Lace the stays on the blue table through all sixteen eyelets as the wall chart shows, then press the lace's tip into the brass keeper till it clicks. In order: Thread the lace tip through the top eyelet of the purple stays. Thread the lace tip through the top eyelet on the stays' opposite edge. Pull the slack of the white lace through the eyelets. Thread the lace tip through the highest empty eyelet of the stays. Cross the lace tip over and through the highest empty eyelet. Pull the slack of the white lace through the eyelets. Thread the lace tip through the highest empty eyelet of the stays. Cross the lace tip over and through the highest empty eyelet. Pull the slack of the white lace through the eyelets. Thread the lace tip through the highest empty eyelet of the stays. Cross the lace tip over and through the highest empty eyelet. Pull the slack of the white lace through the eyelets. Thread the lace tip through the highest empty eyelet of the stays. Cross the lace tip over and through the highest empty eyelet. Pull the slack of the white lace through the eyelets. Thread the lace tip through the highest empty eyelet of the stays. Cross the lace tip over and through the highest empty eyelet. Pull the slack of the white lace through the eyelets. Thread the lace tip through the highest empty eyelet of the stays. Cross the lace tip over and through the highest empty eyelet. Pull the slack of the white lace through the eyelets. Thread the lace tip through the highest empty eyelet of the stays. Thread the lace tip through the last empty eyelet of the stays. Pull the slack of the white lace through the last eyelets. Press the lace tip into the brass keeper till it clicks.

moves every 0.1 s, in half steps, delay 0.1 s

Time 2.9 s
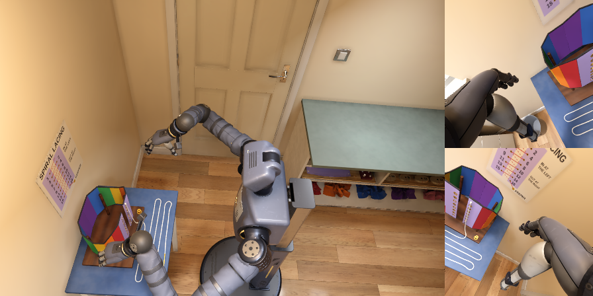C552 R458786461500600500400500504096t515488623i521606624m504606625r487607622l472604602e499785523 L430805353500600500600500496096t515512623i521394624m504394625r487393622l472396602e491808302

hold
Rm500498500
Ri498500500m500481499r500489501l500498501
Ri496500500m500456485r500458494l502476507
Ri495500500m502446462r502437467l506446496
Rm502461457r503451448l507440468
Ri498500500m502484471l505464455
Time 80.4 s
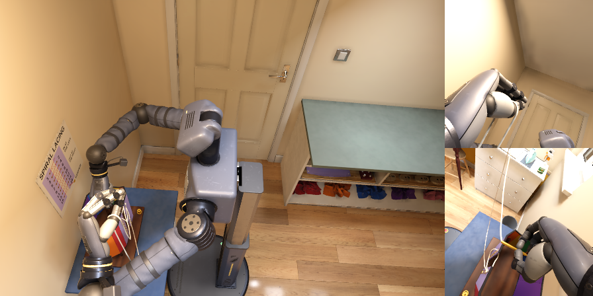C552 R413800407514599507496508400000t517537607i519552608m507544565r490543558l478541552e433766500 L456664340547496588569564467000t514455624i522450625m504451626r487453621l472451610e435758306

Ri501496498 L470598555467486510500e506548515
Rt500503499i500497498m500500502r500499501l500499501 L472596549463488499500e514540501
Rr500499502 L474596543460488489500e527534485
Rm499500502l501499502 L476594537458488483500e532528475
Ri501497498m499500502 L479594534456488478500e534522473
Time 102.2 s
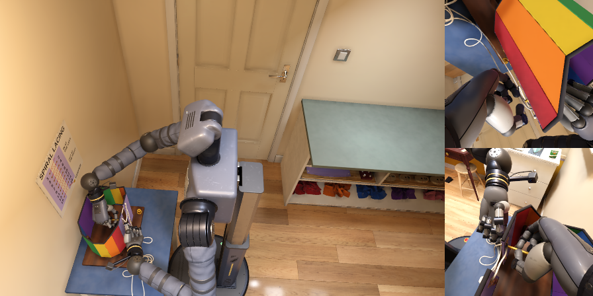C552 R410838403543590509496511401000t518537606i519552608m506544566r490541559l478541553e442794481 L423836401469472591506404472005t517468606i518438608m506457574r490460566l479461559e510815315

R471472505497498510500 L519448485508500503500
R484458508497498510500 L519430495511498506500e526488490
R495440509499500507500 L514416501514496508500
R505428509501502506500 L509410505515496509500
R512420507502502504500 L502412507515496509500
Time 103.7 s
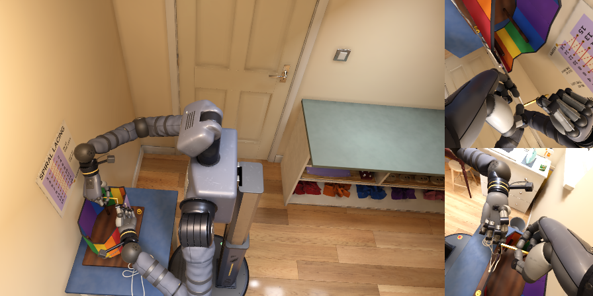C552 R410795407530595510494512401000t518537606i519552608m506544566r490541559l478541553e433777489 L419797404469454583516411457005t517468606i518438608m506457574r490460566l479461560e506814313

hold
hold
Rt501504498r500501499 L496492512501496496500
L492486524501494493500
L489484527501496493500
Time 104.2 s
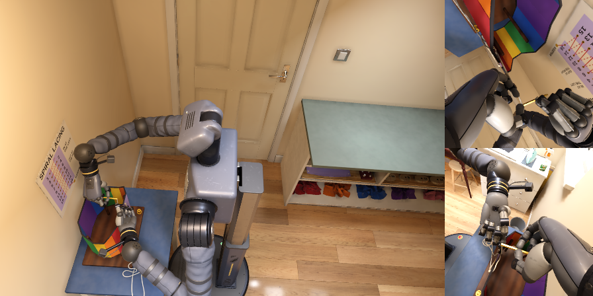C552 R410796407530595510494512401000t518537606i519552608m506544566r490542558l478541553e433777489 L418796406467454582515411457005t517468606i518438608m506457574r490460566l479461560e505814314

L492486524
L495492514
hold
hold
Lt500496500i500504500
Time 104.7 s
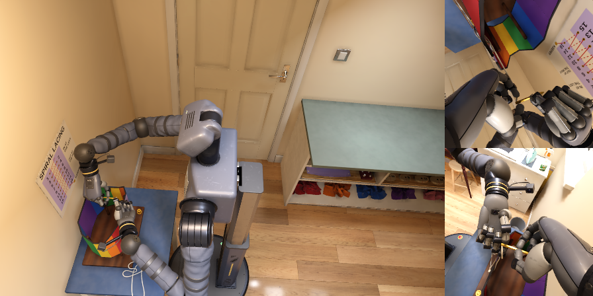C552 R410796407530595510494512401000t518537606i519552608m506544566r490542558l478541553e433777489 L417794410465455582513411457005t517468606i518438608m506457574r490460566l479461560e502817318

Lt500495500i500505500
hold
Li500505500
Li500505500
Lt500504500i501505500
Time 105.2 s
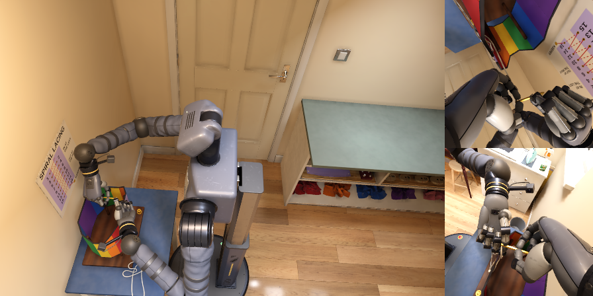C552 R410796407530595510494512401000t518537606i519552608m506544566r490542558l478541553e433777489 L417794410465455582513411457000t517463607i519444608m506457574r490460566l479461560e502817318

Li501505499
Li501505499
Li500505499
Lt500497499i500501499m500500499
Lt501494498i501503498m500500497r500500497l500500497
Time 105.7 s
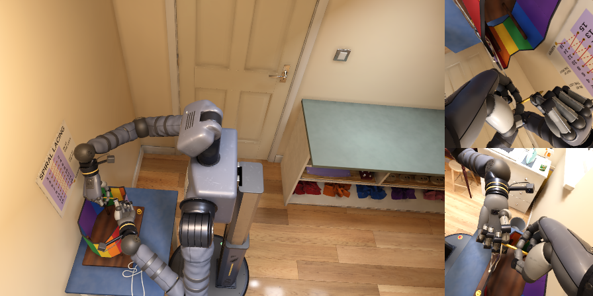C552 R410796407530595510494512401000t518538606i519552608m506544566r490542558l478541553e433777489 L417794410465455582513411457000t517468607i519450608m506457574r490460566l479461560e502817318

hold
Lm500500497r500500497
Lt500496498i500504497m500500497r500500497l501499498
Lm500500497l501499498
Lm500500497r500499497l500499498
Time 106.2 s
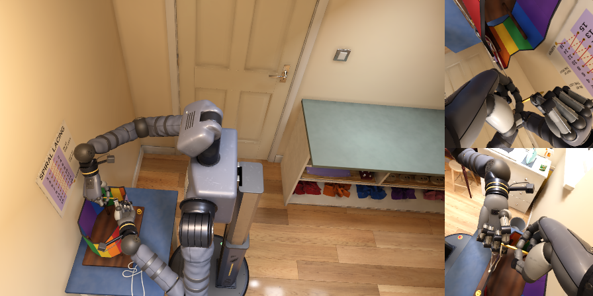C552 R410795407530595510494512401000t518538606i519552608m506544566r490542558l478541553e433777489 L417794410465455582513411457000t518464606i519450608m507457569r490460562l479460556e502817318

hold
Lm500499498r500499498l500500498
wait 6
Rt500503498i500498499
Rt500501500i500499500
Rt500499500i500501500
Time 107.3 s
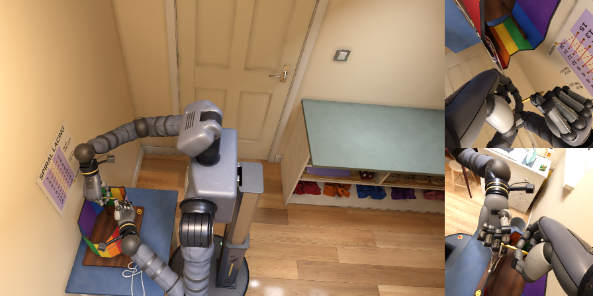C552 R410796407530595510494512401000t518538606i519552608m506544566r490542558l478541553e433777489 L417794410465455582513411457000t518464606i519449608m507456566r490459559l478460553e502817318

Rt500498500i500502500
Rt500496500i499504500
Rt500495500i499505500
Rt500496501i499509500m500500502r500500502l500499502
Rt500498500m500501504r500500504l501498503
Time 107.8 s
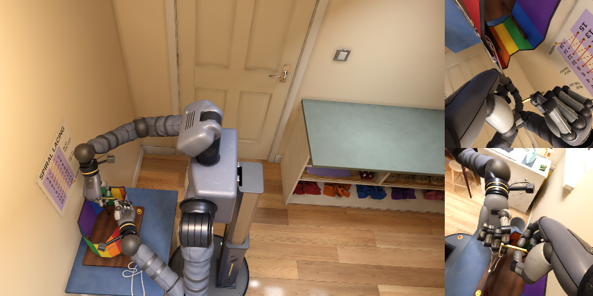C552 R410796407530595510494512401003t518533606i518557608m506544566r490542558l478541553e433777489 L417794410465455582513411457000t518464606i519450608m507456566r490459559l478460553e502817318

Ri500503500m500500504l501498503
Rm500500506r500500503l501499503
R500496500m500499505l500500502
R501480506497504498500r500500502 L500500500499500502500
R501462511494508495500l500500501 L498502499496502505500
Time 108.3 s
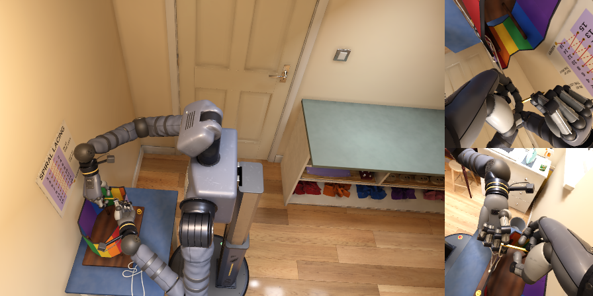C552 R410795407531595510494512401006t518532606i518562608m506543574r490542563l479538558e433777489 L417794410465455582513411457000t518464606i519450608m507456566r490459559l478460553e502817318

R503462525486518489500r500499501l500500501 L496504495495506514500
R505472539478526483500r500499501 L495508491492508524500
R506482555472532478500r500499501l500501501 L493510487486510535500
R506488561468536475500r500499501 L489512484483514542500
R507494559470538474500r500499501 L488512480482516547500
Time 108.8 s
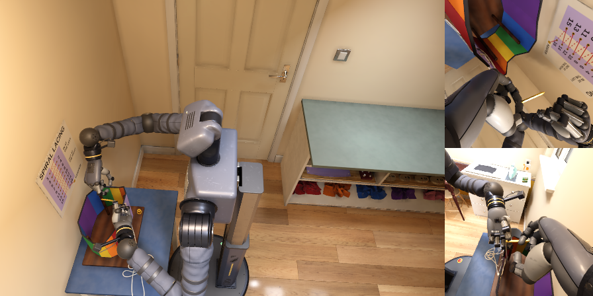C552 R411787416543589485473496404006t518532606i518562608m506543574r490541565l478539559e439780499 L416796407480457588529412463000t518464606i519450608m507456566r490459559l478460553e499815314

R508500555472538471500 L488512480480516548500
R507510543476536466500 L489512479479516550500
R507520533478536463500 L488510480479518550500
R508526526481534460500 L487508485480520548500
R507528523485534458500 L485506491482522547500
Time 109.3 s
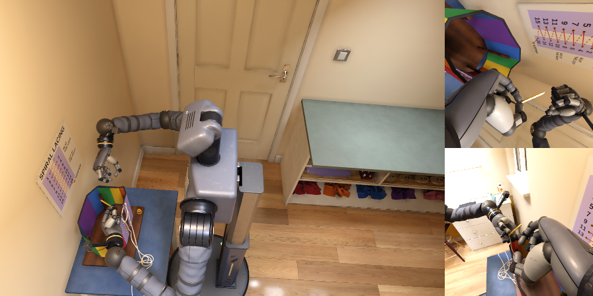C552 R414788427554567449440488421006t518532606i518562608m506543574r490540566l478539560e458790514 L414800403511471595560426471000t518464606i519450608m507456566r490459559l478460553e493812310

R507530523485534458500 L484504495483526545500
R507530523485534458500 L484500495483528545500
R508532522483532457500 L482498497481530544500
R510530520483532457500e563508526 L484498498480530545500
R514528518485532458500 L484498498481528544500
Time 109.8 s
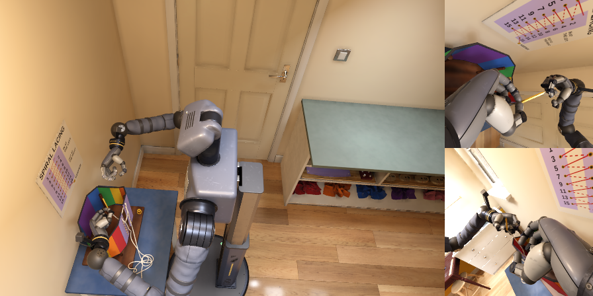C552 R416795432555535424417507444006t518532606i518562608m506543574r490540566l478539560e475796521 L410801401542498591578450463000t518464606i519450608m507456566r490459559l478460553e481809310

R519524515486532456500 L486500499481528544500
R524520508487530455500 L488500503481532541500
R528516504487530455500 L488502506479534540500
R530514500486528453500 L486504512481536538500
R534514499486528453500 L488504516481538534500
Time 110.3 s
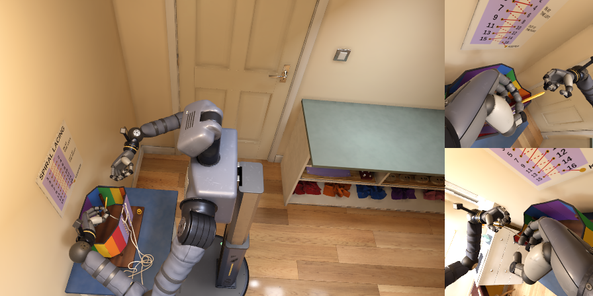C552 R421799434538504407413537466006t518532606i518562608m506543574r490540566l478539560e491795528 L407803401560532573580473446000t518464606i519450608m507456566r490459559l478460553e466805312

R534512499486528453500 L488506519480540532500
R535512497487528452500 L490508520478540531500
R535514497487526452500 L491508521478540531500
R534516496488526453500 L493508522480542530500
R529524495487524452500 L493508522480542530500
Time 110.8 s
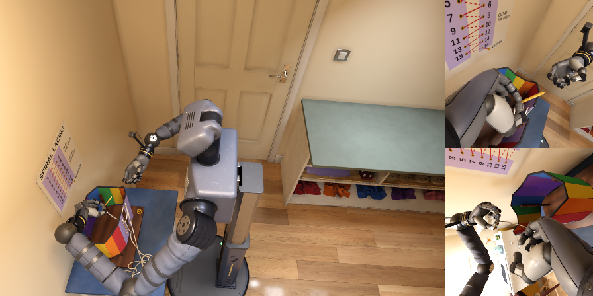C552 R429802433510481402430569480006t518532606i518562608m506543574r490540566l478539560e504788534 L405806405568562540561482423000t518464606i519450608m507456566r490459559l478460553e449798320

R528532494486520449500 L493508525480542530500
R526538492488518447500 L495510529481542531500
R525538491486518449500 L498512532482544529500
R523540490486518449500 L500514533482546527500
R523540490488514450500 L500514533482546527500
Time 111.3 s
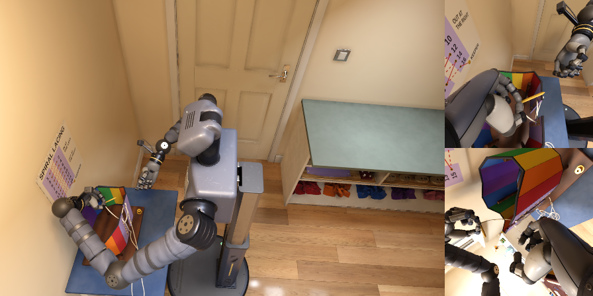C552 R435810431480471406464591480006t518532606i518562608m506543574r490540566l478539560e505782538 L403810411556583501531480407000t518464606i519450608m507456566r490459559l478460553e436790332

R515524494493508469500e488492503 L501514534482546527500
R506510499499504489500 L501514531485542526500e471468544
R500500500 L500508520491526515500e482476524
hold
hold
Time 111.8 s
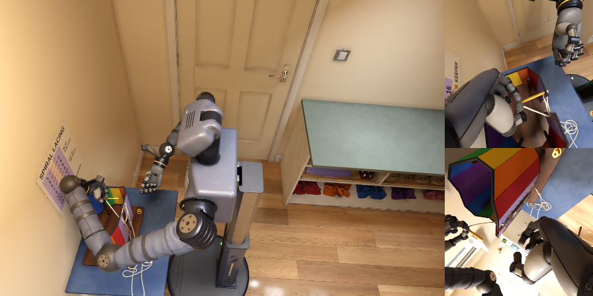C552 R437815430469472409481595477006t518532606i518562608m506543574r490540566l478539560e503781539 L403813417536590474504471404000t518464606i519450608m507456566r490459559l478460553e429782343

L501500498502500501500
hold
hold
hold
hold
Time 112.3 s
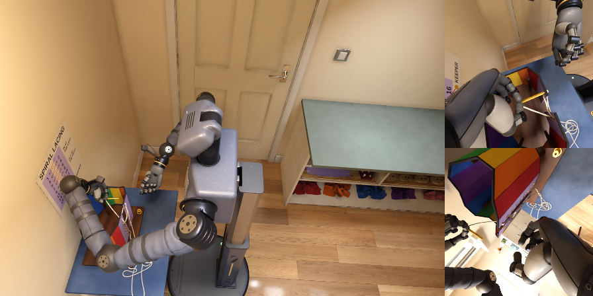C552 R437815430469472409481595477006t518532606i518562608m506543574r490540566l478539560e503781539 L403813417535590475504472404000t518464606i519450608m507456566r490459559l478460553e429782343

hold
hold
R481540492500500490500 L500544503
R460580487501502483500 L499586507498500499500
R449594484502502481500 L501602508
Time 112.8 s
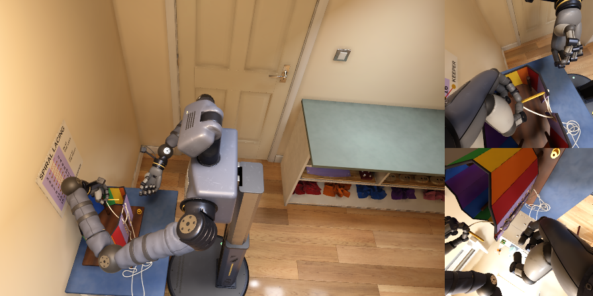C552 R434820429468474409485596477006t518532606i518562608m506543574r490540566l478539560e503783538 L403819417535590475504472404000t518464606i519450608m507456566r490459559l478460553e429783344

R453584482503502482500 L497588508
R462560478 L500568503
R470534474502500494500 L503546500
R478520470 L503534500
R480512470 L502530501
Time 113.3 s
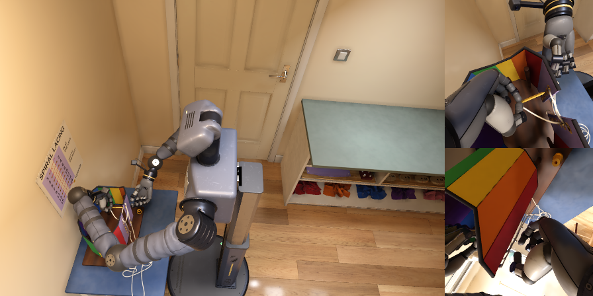C552 R423837423465478409495598479006t518532606i518562608m506543574r490540566l478539560e496798527 L403838418536590474504471404000t518464606i519450608m507456566r490459559l478460553e434790347

R486508472 L500518500
R494504475
R498500473
R500498474
R499498484
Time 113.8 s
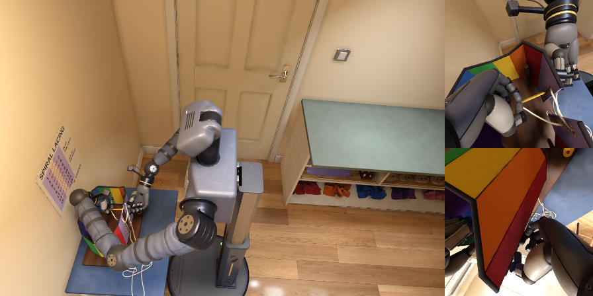C552 R421838415465478409495598479006t518532606i518562608m506543574r490540566l478539560e491802521 L403841418536590474504471404000t518464606i519450608m507456566r490459559l478460553e435792347

hold
R500500500
hold
hold
hold
hold
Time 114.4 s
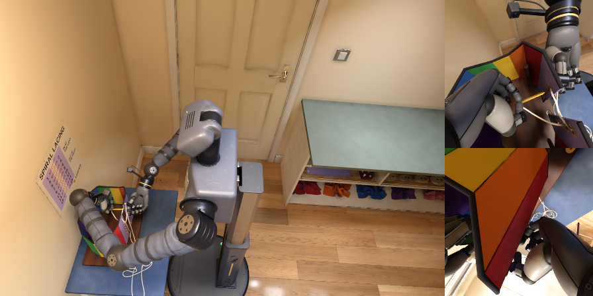C552 R421838414465479409495598479006t518532606i518562608m506543574r490540566l478539560e491803520 L403841418536590474504471404000t518464606i519450608m507456566r490459559l478460553e435792347

L502500501
L503500502500498500500
L506500502
L510500500501498498500
L513502500
L516502499500500497500
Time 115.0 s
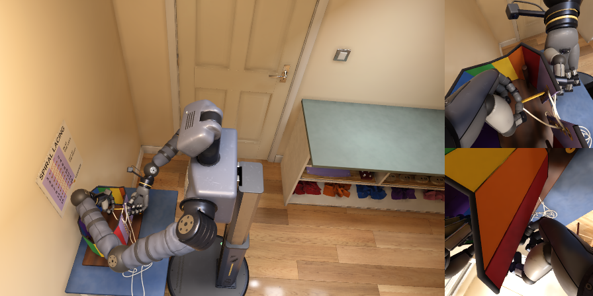C552 R421838414465479409495598479006t518532606i518562608m506543574r490540566l478539560e491803520 L404841419537590475505472404000t518464606i519450608m507456566r490459559l478460553e435792347

L518500499498500496500
L518500499499498494500
R502500501 L519500502
R500500503501500496500 L519500502498498496500
R502502507500500490500 L520500500498498496500
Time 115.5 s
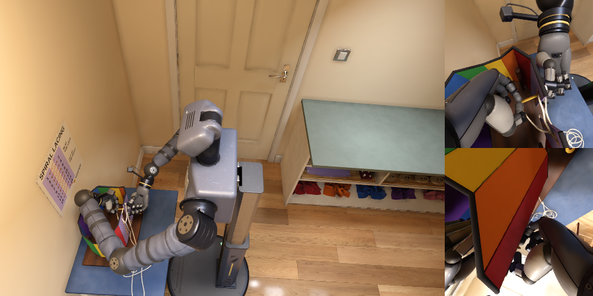C552 R421838414465479409495598479006t518532606i518562608m506543574r490540566l478539560e491803520 L409842419540588475505471404000t518464606i519450608m507456566r490459559l478460553e437794345

R503502510500500487500 L520500500499500494500
R504502511501500486500 L522500502
R504500511501500486500 L522498502500498497500
R502500507 L514498501500498497500
R500500503500500497500
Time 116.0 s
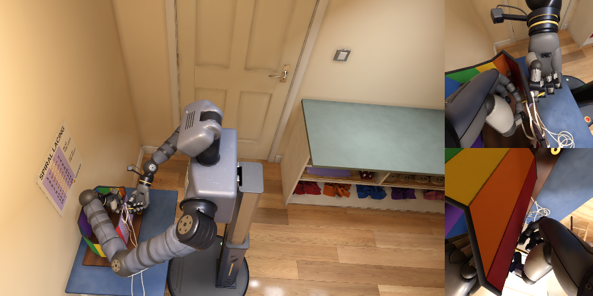C552 R422839417462483409507598480006t518532606i518562608m506543574r490540566l478539560e490801522 L415841419543587475505470405000t518464606i519450608m507456566r490459559l478460553e438796344

hold
Rt500504500i500496500
Rt500505500i500495500
Ri501495500
R501500498i501495500
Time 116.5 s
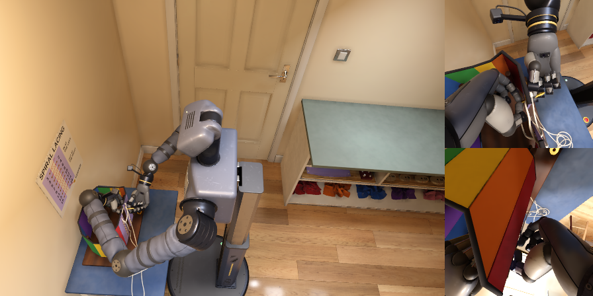C552 R421839417462483409507598479000t518535606i518558608m506543574r490540566l478539560e490801522 L415841419544586475505470405000t518464606i519450608m507456566r490459559l478460553e438796344

Rt500497500i501495500
Rt500496500i500495500
Rt500500499i500498499
Rt500504499i500498498m500500497r500500498l501500497
Rt500505499r500500497
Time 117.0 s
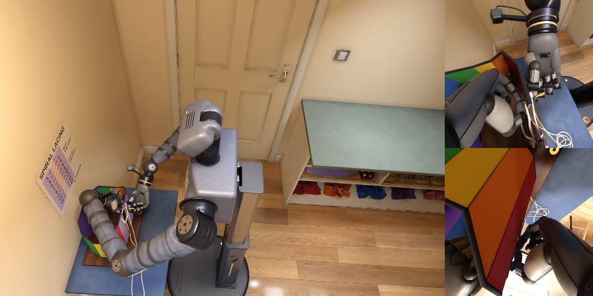C552 R422839417462483409507598479000t518534606i519552608m506543574r490540566l478539559e490801522 L415841419544586475505470405000t518464606i519450608m507456566r490459559l478460553e438796344

Ri500498499m500500497r500500497
Rm500500497r500500497l500500498
Rm500500497r500500497l500500498
Rt500503499m500500497r500501498l500501498
Ri500497499r500501498l500501498
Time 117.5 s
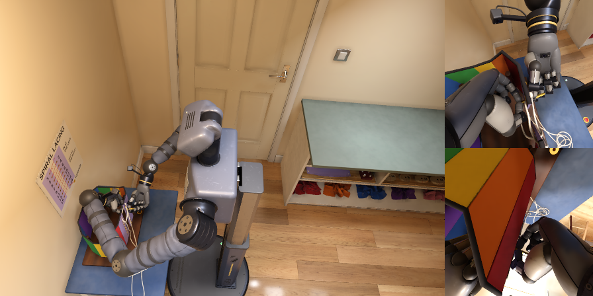C552 R422839417462483409507598479000t518536606i519552607m507543569r490540561l479540555e490801522 L415841419544586475505470405000t518464606i519450608m507456566r490459559l478460553e438796344

Rm500501498
Rr499501499
R500500500t501504499r499501499
Rm500500499
L498500499
hold
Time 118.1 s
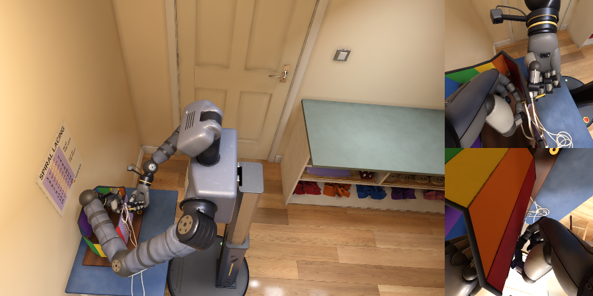C552 R422839417462483409507598479000t518537606i519552608m507544566r490541559l478541554e490801522 L415841419544586475505470405000t517464606i519450608m507456566r490459559l478460553e438796344

hold
hold
Lt500498500i500502499
Lt500499500i500501500
Lt500502500i500499500
Lt500503500i500497500
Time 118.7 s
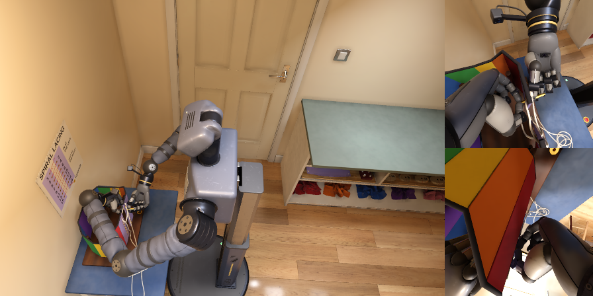C552 R422839417462484409507598479000t518537607i519552608m507544566r490541559l478541554e490801522 L415841419544586475505470405000t517464606i519449608m507456566r490459559l478460553e438796344

Lt500505500i499496500
Lt500507502i499489500m500500502r500500502l500500502
Rt500502499m500500501 Lt500503500i499491500m500501505
Rr500500501 Lt500499500
R509498502m500500502l500500501 L497492500m500500505r500500502l500500502
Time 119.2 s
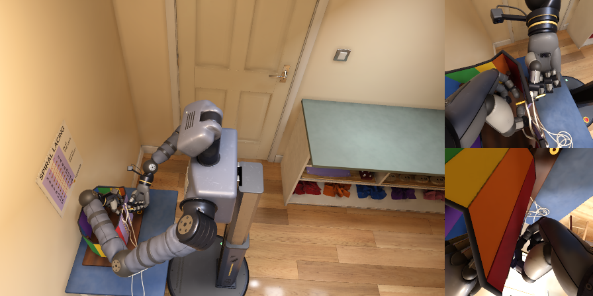C552 R422839417462483409507598479000t518537607i519552608m507544566r490541559l478541554e490801522 L415841419544586475505470405008t517471606i518439608m507456570r490459560l478460555e438796344

R523498503e507490511 L489478501500502503500t500498500
R534496501 L479470501502506504500r500500502
R538496504 L470472497501510506500r500500502l500500502
R538496507498496499500 L467474490501512506500m500500501r500500502
R537496511498490499500 L468468485501510508500r500500502
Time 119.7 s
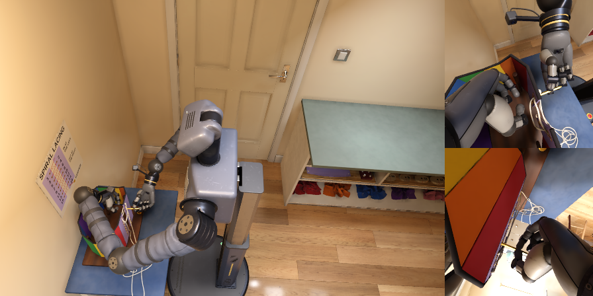C552 R429838418462484409507598479000t518537607i519552608m507544567r490541560l478541554e493799525 L409836419539588473501470404006t517468606i518438608m507456573r490459563l478460557e436793345

R535492517501484498500 L478452483505506509500r500500502l501500501
R534494524501478498500 L496430482509498512500
R536492528501474498500 L519412482513490513500r500501501l500501501e501486443
R538490529500472497500 L535402484516486515500l500501501
R535490533500472497500 L531422489513486513500
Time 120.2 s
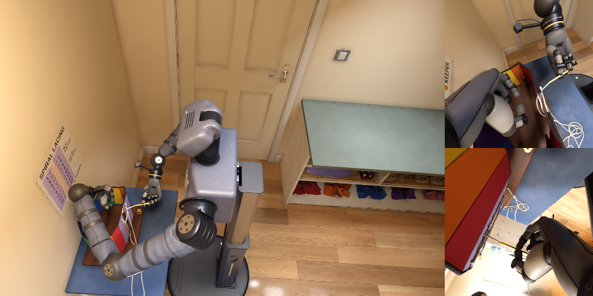C552 R439837423479485403513598482000t518537606i519552608m507544567r490541560l478541554e496793531 L408819415530593480505478403006t517468606i518438608m507456574r490460566l478460559e434788338

R530490536501472496500 L516462495508492506500
R527488544501472496500
R522484550504472495500
R520482553504472495500
R521480552504472495500
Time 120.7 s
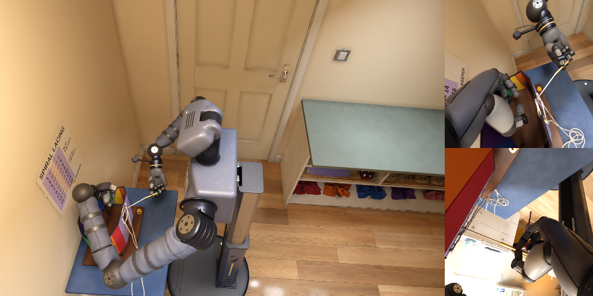C552 R448833434503487401521597488000t518537606i519552608m507544567r490541560l478541554e496785536 L411811414526596487510484402006t517468606i518438608m507456574r490460566l478461559e435787331

R522480553502472494500
R522480553503472492500
R517486541504478495500t499502498
R507494521t500503498i501496498
Ri501497498m500500499l501500499
